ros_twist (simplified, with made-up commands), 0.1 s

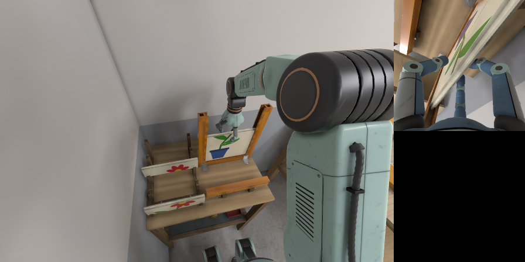R 493 -56 221, -1 -3 -100, 100 1 -1, 37, tips 0 -31 146, 19 15 144, -20 15 145. Base. Head -12 46. Camera 55 194 739, 68 -14 -72, -20 -98 0

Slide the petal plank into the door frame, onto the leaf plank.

twist: {linear: {x: -0.001, y: 0.000, z: 0.084}, angular: {x: 0.00, y: 0.00, z: 0.00}}
gripper: {position: 0.045}
thumb: {thumb_x: 0.000, thumb_y: 0.000, thumb_z: 0.000}
index: {index_x: 0.009, index_y: 0.001, index_z: 0.001}
middle: {middle_x: 0.000, middle_y: 0.000, middle_z: 0.000}
cmd_vel: {linear: {x: 0.000, y: 0.000}, angular: {z: 0.00}}
head: {pan: 0.00, tilt: 0.00}
